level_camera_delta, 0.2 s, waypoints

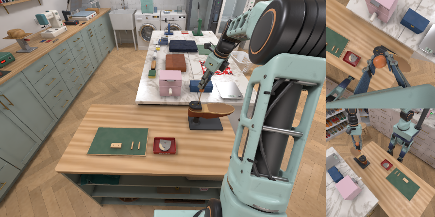R 212 426 633, -15 96 25, 71 -7 70, 32. Base. Camera 765, 0 69 72, 100 0 0

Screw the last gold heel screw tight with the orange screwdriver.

R498505500499558503468 B500500500
